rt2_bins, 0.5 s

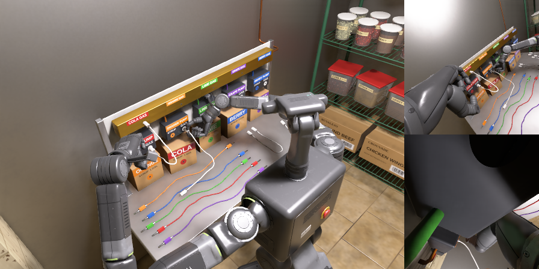R 593 -12 214, 23 97 -5, -1 -5 -100, 4, tips 16 34 104, 18 61 109, 7 45 62, -10 43 56, -22 42 51. L 341 310 458, 21 -43 -88, -78 47 -41, 18, tips 17 -24 106, 17 -70 108, 6 -44 74, -10 -40 66, -22 -40 59. Base. Camera -322 581 1103, 61 -46 -64, -64 -77 -6

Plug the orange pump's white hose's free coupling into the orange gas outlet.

0 105 109 129 128 128 128 206 128 120 129 127 135 128 128 127 136 128 126 135 129 126 132 128 128 128 128 128 128 207 128 128 128 128 128 128 128 128 128 128 128 128 128 128 128 128 128 128
